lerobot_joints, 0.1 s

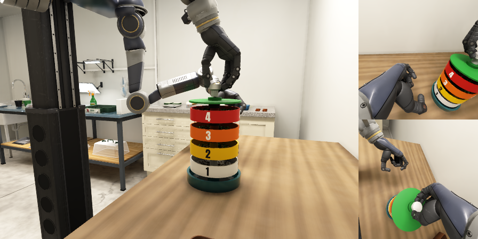R joints 20 102 -101 93 87 -58 37, 469 5 266, -17 -14 -97, 76 61 -22, 24, tips 15 28 124, 21 66 126, 4 67 125, -12 61 122, -28 62 109. L joints 27 7 -4 99 50 -80 -4, 470 174 160, 1 -71 -71, -100 -1 0, 29, tips 16 -16 107, 16 -77 108, 6 -43 74, -10 -40 66, -22 -40 59. Torso joints 723. Base. Camera 605 -563 268, -38 91 -16, 92 38 -1
{"right_j1.pos": 20.4, "right_j2.pos": 101.6, "right_j3.pos": -101.2, "right_j4.pos": 93.3, "right_j5.pos": 86.5, "right_j6.pos": -58.3, "right_j7.pos": 37.1, "right_grip.pos": 25, "right_thumb_x.pos": 14.9, "right_thumb_y.pos": 27.7, "right_thumb_z.pos": 124.0, "right_index_x.pos": 20.9, "right_index_y.pos": 65.8, "right_index_z.pos": 125.7, "right_middle_x.pos": 4.0, "right_middle_y.pos": 67.2, "right_middle_z.pos": 125.3, "right_ring_x.pos": -12.2, "right_ring_y.pos": 60.5, "right_ring_z.pos": 121.6, "right_little_x.pos": -27.6, "right_little_y.pos": 62.1, "right_little_z.pos": 109.2, "left_j1.pos": 27.3, "left_j2.pos": 6.8, "left_j3.pos": -4.0, "left_j4.pos": 99.4, "left_j5.pos": 50.4, "left_j6.pos": -80.3, "left_j7.pos": -4.0, "left_grip.pos": 30, "left_thumb_x.pos": 16.4, "left_thumb_y.pos": -16.4, "left_thumb_z.pos": 106.8, "left_index_x.pos": 15.9, "left_index_y.pos": -77.4, "left_index_z.pos": 107.7, "left_middle_x.pos": 6.1, "left_middle_y.pos": -43.5, "left_middle_z.pos": 73.9, "left_ring_x.pos": -9.8, "left_ring_y.pos": -40.1, "left_ring_z.pos": 65.6, "left_little_x.pos": -21.6, "left_little_y.pos": -39.5, "left_little_z.pos": 59.1, "t1.pos": 723.3, "forward.pos": 0.0, "left.pos": 0.0, "turn_left.pos": 0.0}

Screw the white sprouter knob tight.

{"right_j1.pos": 16.5, "right_j2.pos": 102.5, "right_j3.pos": -102.0, "right_j4.pos": 94.1, "right_j5.pos": 79.2, "right_j6.pos": -67.2, "right_j7.pos": 68.7, "right_grip.pos": 9, "right_thumb_x.pos": 18.1, "right_thumb_y.pos": 56.1, "right_thumb_z.pos": 113.5, "right_index_x.pos": 20.1, "right_index_y.pos": 48.5, "right_index_z.pos": 120.1, "right_middle_x.pos": 4.4, "right_middle_y.pos": 57.9, "right_middle_z.pos": 122.0, "right_ring_x.pos": -12.2, "right_ring_y.pos": 60.8, "right_ring_z.pos": 121.7, "right_little_x.pos": -27.6, "right_little_y.pos": 62.0, "right_little_z.pos": 109.2, "left_j1.pos": 27.2, "left_j2.pos": 6.9, "left_j3.pos": -4.1, "left_j4.pos": 99.4, "left_j5.pos": 50.4, "left_j6.pos": -80.3, "left_j7.pos": -3.9, "left_grip.pos": 30, "left_thumb_x.pos": 16.0, "left_thumb_y.pos": -16.5, "left_thumb_z.pos": 106.8, "left_index_x.pos": 15.9, "left_index_y.pos": -77.5, "left_index_z.pos": 107.7, "left_middle_x.pos": 6.1, "left_middle_y.pos": -43.5, "left_middle_z.pos": 74.1, "left_ring_x.pos": -9.8, "left_ring_y.pos": -40.1, "left_ring_z.pos": 65.8, "left_little_x.pos": -21.4, "left_little_y.pos": -39.5, "left_little_z.pos": 59.1, "t1.pos": 722.8, "forward.pos": 0.0, "left.pos": 0.1, "turn_left.pos": 0.0}
